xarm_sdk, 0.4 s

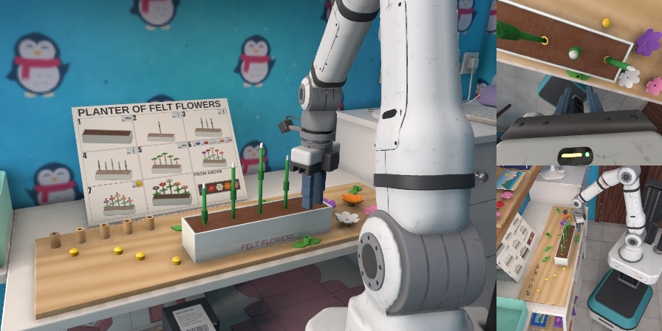R 112 -380 116, 0 -1 -100, -70 -71 0, 28. Base. Camera 269 420 454, -2 -95 -31, -100 2 1
arm.set_servo_cartesian([112.1, -380.3, 116.1, 179.8, -0.3, -44.4])
arm.set_gripper_position(215)
base.move(0.0, 0.0, 0.0)

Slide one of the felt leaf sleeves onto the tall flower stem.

arm.set_servo_cartesian([115.3, -380.1, 82.2, 180.0, -0.2, -61.7])
